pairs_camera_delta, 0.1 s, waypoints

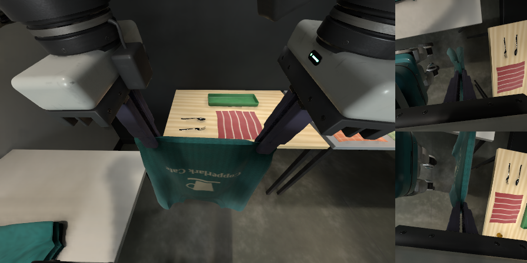R 123 23 244, -6 59 81, 7 -80 59, 6. L -90 14 256, 8 59 80, 7 -81 59, 8. Base. Camera 574, 0 -71 -70

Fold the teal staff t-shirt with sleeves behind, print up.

R: position x=+0 y=+1 z=-2 rotation rx=+0.1 ry=+0.2 rz=+0.2 grip=+1 | L: position x=+1 y=+1 z=-2 rotation rx=-0.3 ry=+0.3 rz=+0.1 grip=-1 | base forward=+2 left=+0 turn_left=+0.0
